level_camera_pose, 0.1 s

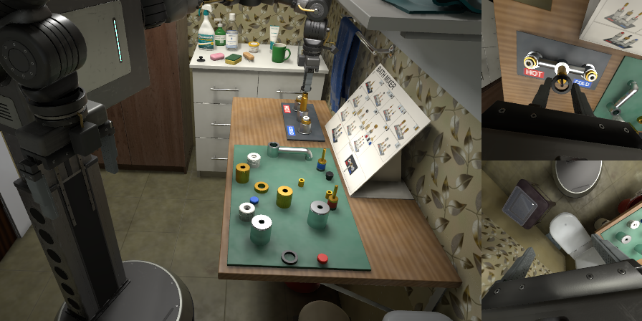R -229 351 416, 0 100 0, 44 0 90, 110. L 267 523 1243, 0 100 0, -2 0 -100, 39. Base. Camera 1561, 2 58 82, 100 -4 0
R443588354500600500544500590110 L567631561500600500498500400039 B500500500

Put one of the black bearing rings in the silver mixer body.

L567636561500600500498500400031
